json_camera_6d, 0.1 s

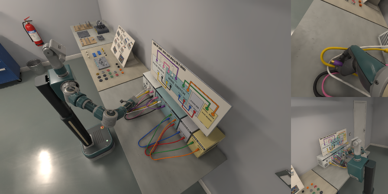R -172 125 1356, -18 80 57, -19 -60 78, 5, tips 15 32 124, 16 60 125, 7 44 64, -10 41 57, -22 41 52. Base. Camera 1979, 1 -65 -76
{"arm": {"position": [-0.172, 0.125, 1.356], "rotation": [-0.964, -0.033, -0.262, -0.192, -0.595, 0.780], "gripper": 0.005, "thumb": [0.015, 0.032, 0.124], "index": [0.016, 0.060, 0.125], "middle": [0.007, 0.044, 0.064], "ring": [-0.010, 0.041, 0.057], "little": [-0.022, 0.041, 0.052]}, "base": [0.000, 0.000, 0.000]}

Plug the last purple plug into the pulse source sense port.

{"arm": {"position": [-0.173, 0.109, 1.335], "rotation": [-0.958, -0.070, -0.278, -0.183, -0.599, 0.780], "gripper": 0.000, "thumb": [0.020, 0.072, 0.104], "index": [0.024, 0.022, 0.103], "middle": [0.007, 0.045, 0.062], "ring": [-0.010, 0.042, 0.056], "little": [-0.021, 0.041, 0.052]}, "base": [0.000, 0.000, 0.000]}
